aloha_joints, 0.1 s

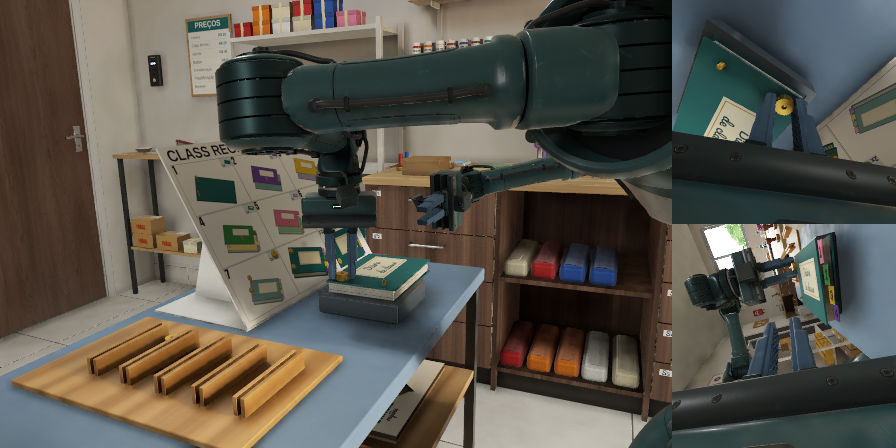R joints 56 44 -74 80 -24 63 -10, 465 -72 116, -16 98 -12, 2 -12 -99, 14. L joints 87 41 -97 103 -94 81 -169, 454 161 68, 0 -1 -100, 78 63 -1, 19. Torso joints 404. Base. Camera -121 743 322, 69 -69 -22, -71 -70 -3
[1.514, 0.714, -1.698, 1.791, -1.646, 1.405, -2.947, 0.17, 0.982, 0.764, -1.297, 1.400, -0.414, 1.100, -0.180, 0.13, 0.404, 0.000, 0.000, 0.000]

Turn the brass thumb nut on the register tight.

[1.503, 0.718, -1.684, 1.794, -1.657, 1.426, -2.511, 0.31, 0.982, 0.764, -1.298, 1.401, -0.414, 1.099, -0.180, 0.13, 0.404, 0.000, 0.000, 0.000]
